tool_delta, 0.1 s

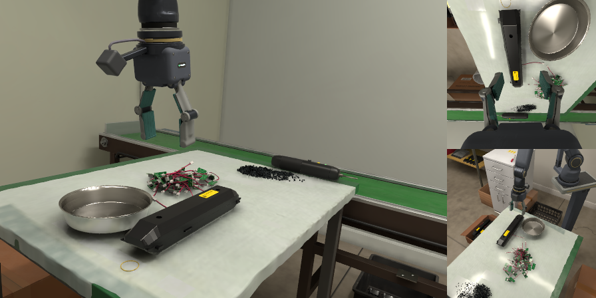R -82 98 527, 9 99 13, -86 1 51, 66. Camera 261, 2 21 98, 100 -8 0

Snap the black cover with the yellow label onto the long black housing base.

R501502498500500500500
